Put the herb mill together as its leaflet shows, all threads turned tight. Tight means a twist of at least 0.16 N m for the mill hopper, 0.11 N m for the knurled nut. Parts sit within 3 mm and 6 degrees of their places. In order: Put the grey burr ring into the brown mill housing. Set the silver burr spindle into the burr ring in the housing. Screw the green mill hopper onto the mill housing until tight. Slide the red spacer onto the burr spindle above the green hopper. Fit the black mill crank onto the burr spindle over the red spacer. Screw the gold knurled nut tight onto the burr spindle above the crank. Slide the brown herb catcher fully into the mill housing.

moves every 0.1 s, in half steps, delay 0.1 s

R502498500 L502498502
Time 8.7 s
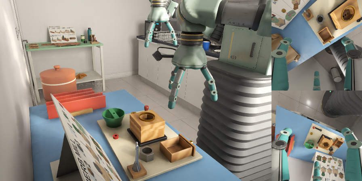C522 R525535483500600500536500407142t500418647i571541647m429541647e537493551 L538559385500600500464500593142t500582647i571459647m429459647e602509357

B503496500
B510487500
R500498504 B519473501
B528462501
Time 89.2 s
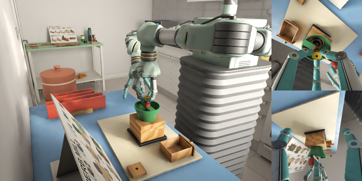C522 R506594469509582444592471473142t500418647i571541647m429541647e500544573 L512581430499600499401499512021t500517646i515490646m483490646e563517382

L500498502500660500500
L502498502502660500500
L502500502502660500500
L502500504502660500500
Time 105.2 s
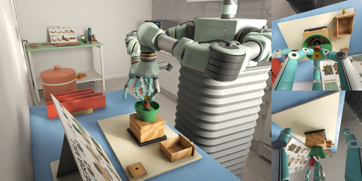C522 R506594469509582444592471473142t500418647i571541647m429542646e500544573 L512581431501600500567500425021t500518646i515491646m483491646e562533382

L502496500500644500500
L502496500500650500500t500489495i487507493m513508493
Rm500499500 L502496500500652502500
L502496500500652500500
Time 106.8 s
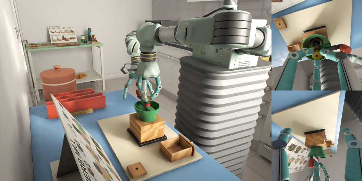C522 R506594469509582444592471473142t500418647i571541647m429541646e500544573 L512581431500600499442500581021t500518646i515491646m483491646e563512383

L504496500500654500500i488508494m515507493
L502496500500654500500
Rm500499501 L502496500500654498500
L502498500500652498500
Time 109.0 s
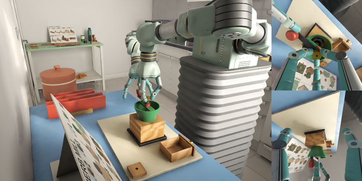C522 R506594469509582444592471473142t500418647i571541647m429541646e500544573 L512581431500600500600500510023t500519646i516490647m483490646e564505386

Lt500503500i503498500m497498500
Lt500505500i505497500m495497500
Lt500505500i505498500m497498500
hold
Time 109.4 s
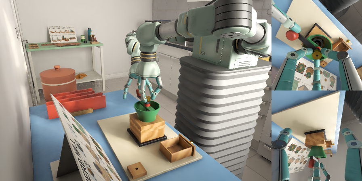C522 R506594469509582444592471473142t500418647i571541647m429541646e500544573 L512581431500600500600500510030t500523647i519488647m479488646e564504386

hold
Lm499500500
L504498502500484500500
L504498502500452500500
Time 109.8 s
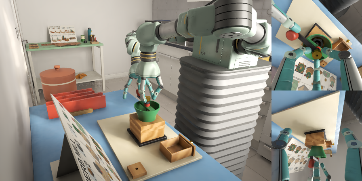C522 R506594469509582444592471473142t500418647i571541647m429541646e500544573 L512581431500600500600500510036t500526647i523487647m477487646e564504386

L504496502500416500500
L502496500500384500500
L502496500500364500500
L502498500500352500500
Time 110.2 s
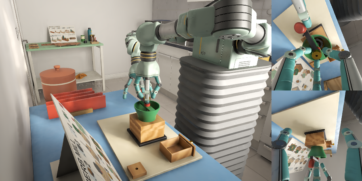C522 R506594469509582444592471473142t500418647i571541647m429541646e500544573 L512581431500600500586500551037t500526647i523487647m477487647e563505385

L502498500500348500500
L502498500500348502500
L502498500500348502500
L504498500500348502500e497530494
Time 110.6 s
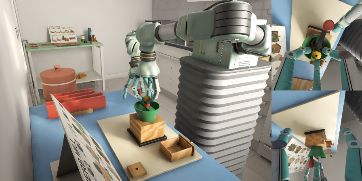C522 R506594469509582444592471473142t500418647i571541647m429541646e500544573 L512581431500600500521500598037t500526647i523487647m477487647e563508385

L504498500500346500500
L504498500500346500500
L502498500500346500500
L502498500500348500500
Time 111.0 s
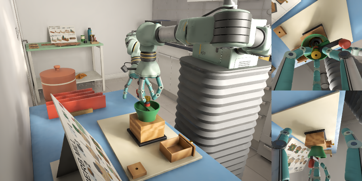C522 R506594469509582444592471473142t500418647i571541647m429541646e500544573 L512581431500600500442500582037t500526647i523487647m477487647e563512383

L502498500500348502500
L502496500500348502500
L504498500500346500500
L502498500500346500500
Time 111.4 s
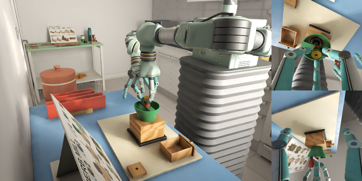C522 R506594469509582444592471473142t500418647i571541647m429541646e500544573 L512581431500600500401500513037t500526647i523487647m477487647e563516383

L502498500500346500500
L502498500500348500500
L502496500500348500500
L504498500500348500500
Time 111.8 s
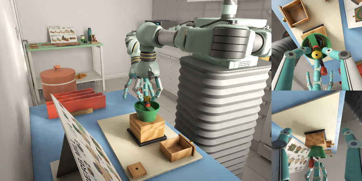C522 R506594469509582444592471473142t500418647i571541647m429541646e500544573 L512581431500600500424500436037t500526647i523487647m477487647e563520382

L502496500500348500500
L504498500500348500500
L504498500500348500500
L504498500500346500500
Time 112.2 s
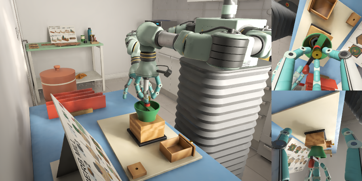C522 R506594469509582444592471473142t500418647i571541647m429541646e500544573 L512581431500600500495500400037t500526647i523487647m477487647e562525382

L502498500500356500500
L502498500500370500500e493540507
L502498500500402500500
L502498502500440500500
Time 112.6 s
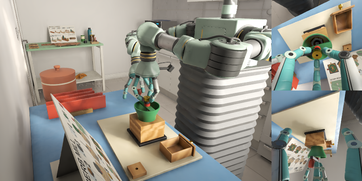C522 R506594469509582444592471473142t500418647i571541647m429541646e500544573 L512581431500600500566500425037t500526647i523487647m477487647e562530382

hold
hold
hold
hold
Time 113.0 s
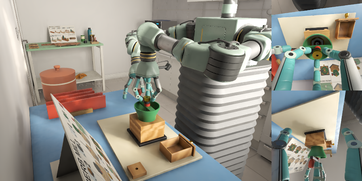C522 R506595469509582444592471473142t500418647i571541647m429541646e500543573 L512581431500600500579500438037t500526647i523487647m477487647e562533382

Lt500496500i496502500m504502500
Lt500489500i491505500m510505500
Lt500496499i494503498m506503498
Lt500498500i498501500m502501500
Lt500497499i498501499m503502499
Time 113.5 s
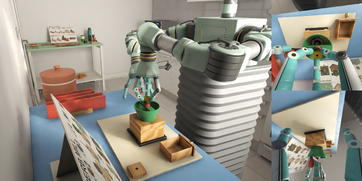C522 R506594469509582444592471473142t500418647i571541647m429541646e500543573 L512581431500600500579500438025t500521647i517490646m482490646e562533383

Lt500490497i490506496m510506496
Lt500484494i482510491m518510491
Lt500482491i480511488m521512488
L502496500500506502500t500483492i481511489m520512488
L502496500500532502500t500484492
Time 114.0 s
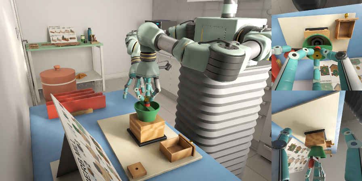C522 R506594469509582444592471473142t500418647i571541647m429541646e500543573 L512581431500600500579500438021t500518646i515492646m484490646e562533382

L502496500500566500500
L502496500498602500500i482510489
L502496500498628500500
L502496500500644500500
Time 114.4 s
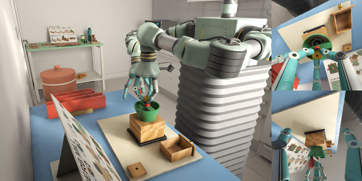C522 R506594469509582444592471473142t500418647i571541647m429541646e500543573 L512581431500600500552500415021t500518646i515491646m483491646e562531382

Rm500499500 L502496500500650500500
L502496500500652500500
L502496500500652500500
L502496500500654500500
